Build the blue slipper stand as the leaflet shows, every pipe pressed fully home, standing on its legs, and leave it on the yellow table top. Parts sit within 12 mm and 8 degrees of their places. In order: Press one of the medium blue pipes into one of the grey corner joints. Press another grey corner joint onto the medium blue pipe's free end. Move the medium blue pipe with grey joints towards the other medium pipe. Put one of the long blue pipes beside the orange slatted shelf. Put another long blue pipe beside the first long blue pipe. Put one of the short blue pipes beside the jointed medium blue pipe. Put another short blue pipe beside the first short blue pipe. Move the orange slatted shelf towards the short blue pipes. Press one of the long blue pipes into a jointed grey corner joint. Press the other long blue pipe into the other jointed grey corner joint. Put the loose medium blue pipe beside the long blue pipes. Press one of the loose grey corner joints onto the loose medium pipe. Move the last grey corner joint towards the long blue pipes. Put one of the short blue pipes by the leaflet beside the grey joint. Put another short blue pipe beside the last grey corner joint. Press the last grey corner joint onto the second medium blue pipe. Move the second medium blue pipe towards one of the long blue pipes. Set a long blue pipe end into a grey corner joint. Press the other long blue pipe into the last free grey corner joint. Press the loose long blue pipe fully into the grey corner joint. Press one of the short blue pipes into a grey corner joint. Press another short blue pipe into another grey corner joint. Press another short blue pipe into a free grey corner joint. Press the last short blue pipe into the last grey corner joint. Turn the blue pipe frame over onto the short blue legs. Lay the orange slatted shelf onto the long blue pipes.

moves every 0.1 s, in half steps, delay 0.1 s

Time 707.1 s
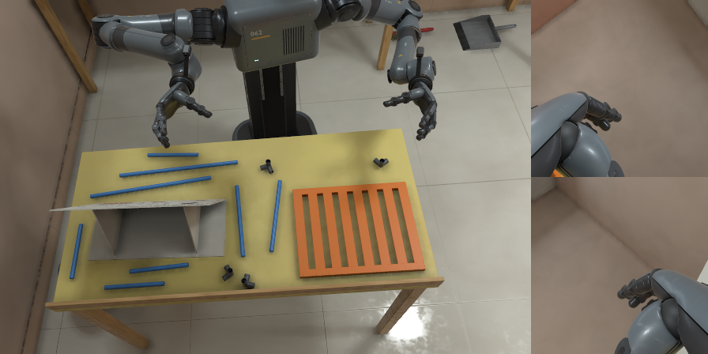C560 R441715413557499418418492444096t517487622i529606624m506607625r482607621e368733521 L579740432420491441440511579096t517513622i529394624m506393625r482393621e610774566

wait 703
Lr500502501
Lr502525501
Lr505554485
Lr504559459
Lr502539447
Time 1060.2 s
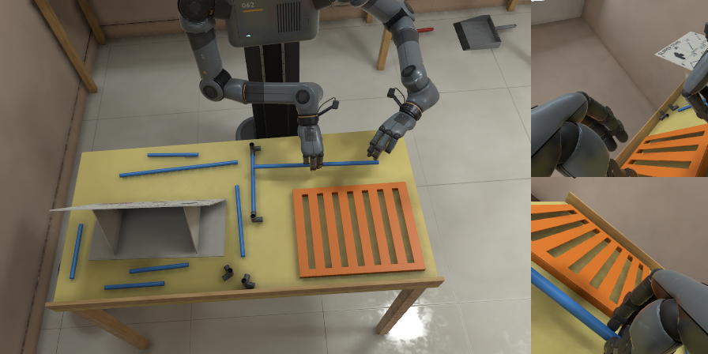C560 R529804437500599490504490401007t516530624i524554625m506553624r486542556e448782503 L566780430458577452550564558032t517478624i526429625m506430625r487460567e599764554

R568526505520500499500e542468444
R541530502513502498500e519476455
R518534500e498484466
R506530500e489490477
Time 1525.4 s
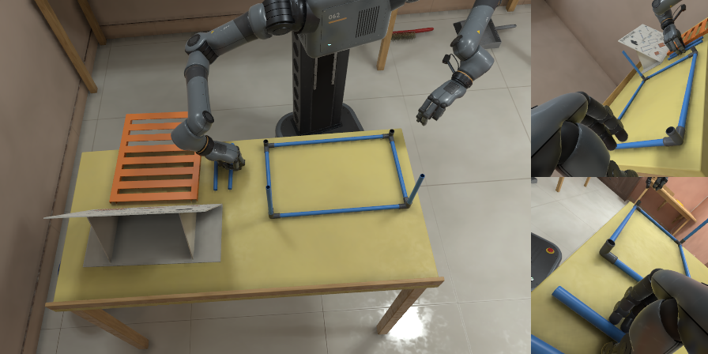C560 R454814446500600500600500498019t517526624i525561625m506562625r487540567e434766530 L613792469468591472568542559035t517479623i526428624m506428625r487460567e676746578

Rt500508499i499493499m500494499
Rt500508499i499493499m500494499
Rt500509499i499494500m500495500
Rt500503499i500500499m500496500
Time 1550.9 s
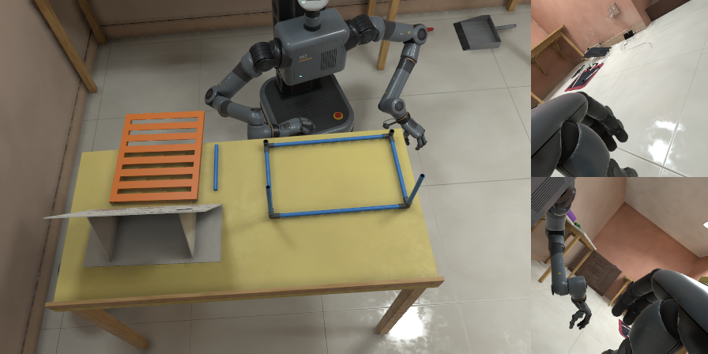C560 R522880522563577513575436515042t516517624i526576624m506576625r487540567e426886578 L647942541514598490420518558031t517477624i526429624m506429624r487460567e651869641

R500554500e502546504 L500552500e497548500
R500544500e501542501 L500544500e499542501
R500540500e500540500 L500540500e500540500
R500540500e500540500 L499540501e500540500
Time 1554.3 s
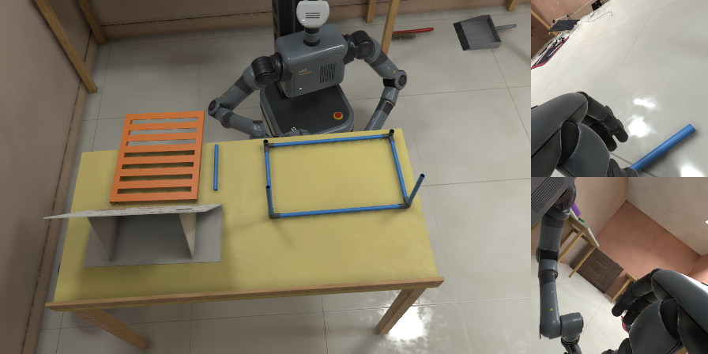C560 R522897522563577513575436515042t516517624i526576624m506576625r487540567e426904578 L621990522500600500419500559031t517477624i526429624m506429624r487460567e634913616

L512548484
L512552484
L508546488
L505538491
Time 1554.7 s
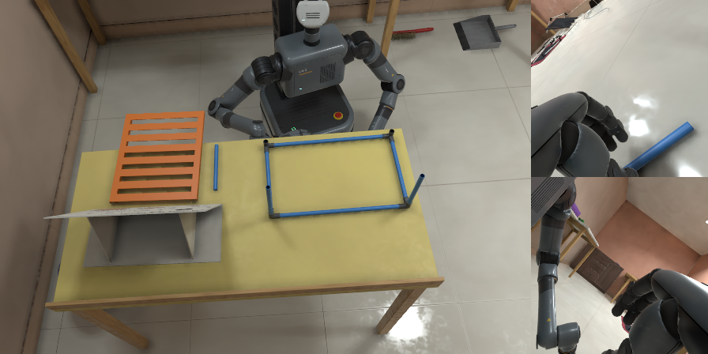C560 R522897522563577513575436515042t516517624i526576624m506576625r487540567e426904578 L624999519500600500419500559031t517477624i526429624m506429624r487460567e630916612

L503530494
L501526499
L499524501
L500520503
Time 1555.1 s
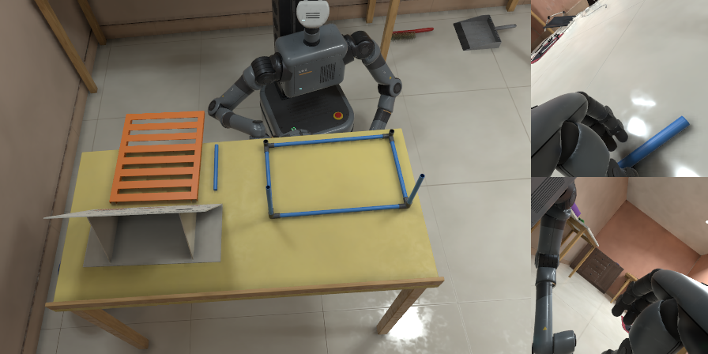C560 R522897522563577513575436515042t516517624i526576624m506576625r487540567e426904578 L624999518500600500419500559031t517477624i526429624m506429624r487460567e627918610

L501514501
L500510500
hold
hold
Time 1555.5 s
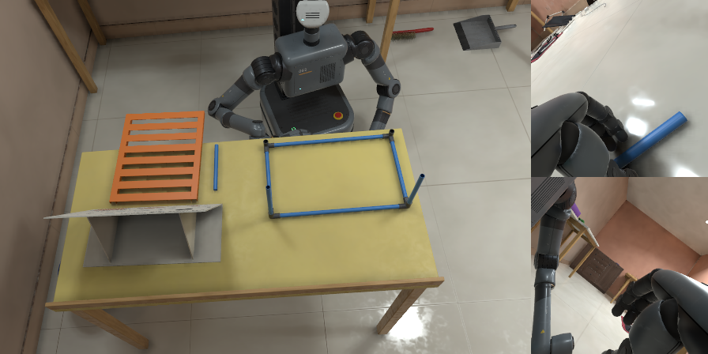C560 R522897522563576513575436515042t516517624i526576624m506576625r487540567e426904578 L624999518500600500419500559032t516478624i526429624m506429624r487460567e626918609

L499512504
Lt501496500i500501500m500502500
Lt501494500i500504500m500504500
L500512503501500499500m500504500
L502512504t502494500i500504500m500504500
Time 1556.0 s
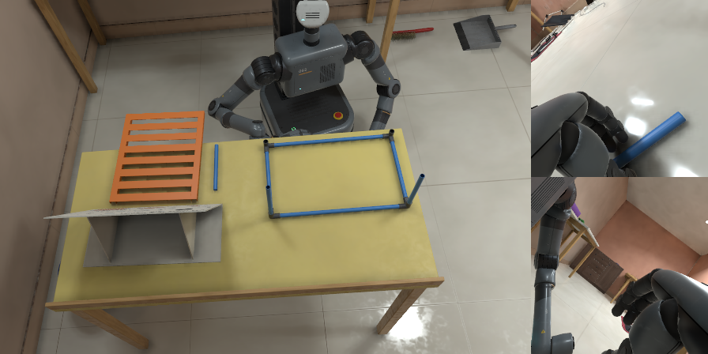C560 R522897522563576513575436515042t516517624i526576624m506576625r487540567e426904578 L624999518499600500419499559028t515477624i525432624m506433624r487460567e626918609

Lt502493499i500504500m500504500
Li500504500m500504500
Li500504500m500504500
Lt502493500i500504500m500504500
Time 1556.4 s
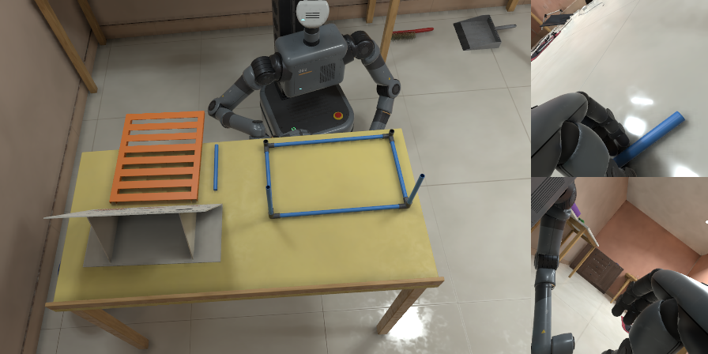C560 R522897522563576513575436515042t516517624i526576624m506576625r487540567e426904578 L624999518499600500419499559023t515476624i525437624m506437624r487460567e626918609

Li500504500m500504500
Li500504500m500504500
Lt502491499i500504500m500504500
Lt502490499i500504500m500504500
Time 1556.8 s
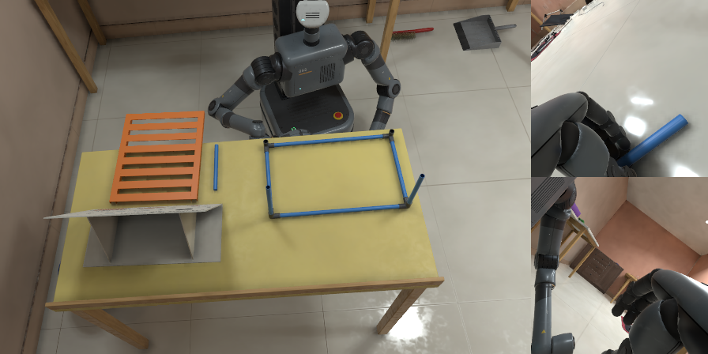C560 R522897522563576513575436515042t516517624i526576624m506576625r487540567e426904578 L624999518499600500419499559017t515476624i525441624m506442624r487460567e626918609

Li500504500m500505500
Lt502489499i500504500m500505500
Lt502488499i500505500m500504500
L504514504t502488499
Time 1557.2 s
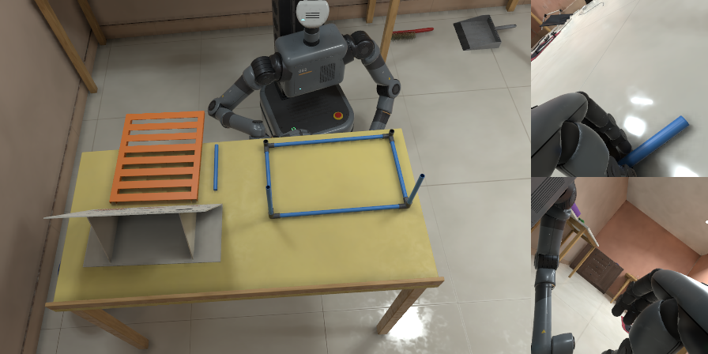C560 R522897522563576513575436515042t516517624i526576624m506576625r487540567e426904578 L623999518499600500419499559011t515475625i524446625m506447625r487460567e626918609

Lt503489498i500500499m500501499r500500499
Lt503485496i500502498m500503498r500500498
Lt503480494i500504498m500505497r500500497
Lr500500497
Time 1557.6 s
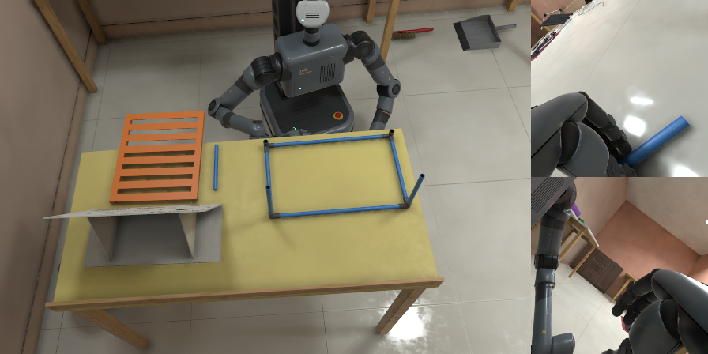C560 R522897522563576513575436515042t516517624i526576624m506576625r487540567e426904578 L623999518499600501419499559009t515473625i524448624m506448624r487460565e626918609

Lr500500497
Li500505498m500506497r500500497
Lt503482496r500500497
Lr500500497
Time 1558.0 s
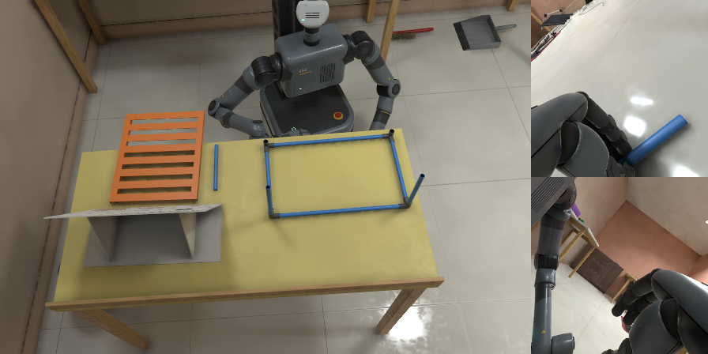C560 R522897522563576513575436515042t516517624i526576624m506576625r487540567e426904578 L623999518499600500419499559008t515472624i524448624m506448624r487460561e626918609

hold
Lr500499497
L504510504
L504506504
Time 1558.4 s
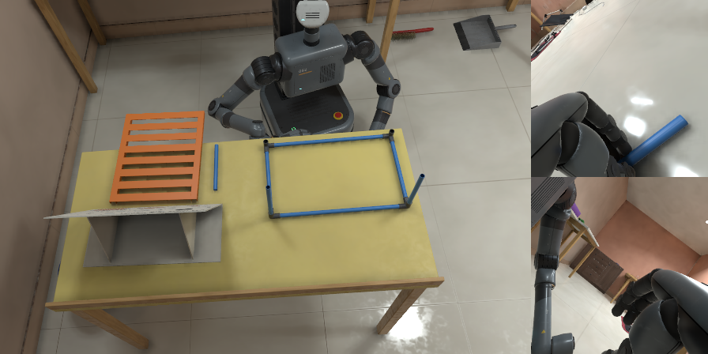C560 R522897522563576513575436515042t516517624i526576624m506576625r487540567e426904578 L624999518499600500419499559008t515472624i524448624m506448624r487459558e626918609

L504498504r500499499e507494501
L504486504
L500468500
L500454500
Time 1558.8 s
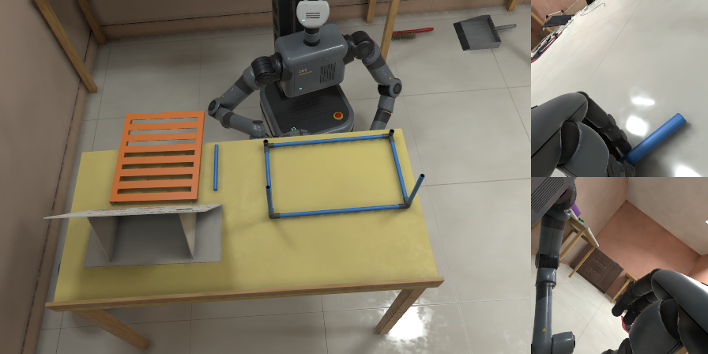C560 R522897522563577513575436515042t516517624i526576624m506576625r487540567e426904577 L624999518500600500419500559007t515470624i524446624m506447625r487458557e629916610

L500446500t502485496i499507497r500499499
L500446500
L501456499
L500472500e514488502
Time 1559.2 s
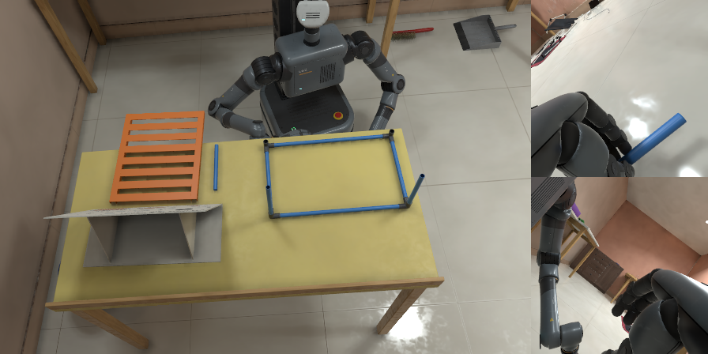C560 R522897522563576513575436515042t516517624i526576624m506576625r487540567e426904577 L624994518500600500419500559007t515471624i524446624m506447625r486457556e632914613

L500488500
L501496499
hold
hold
hold
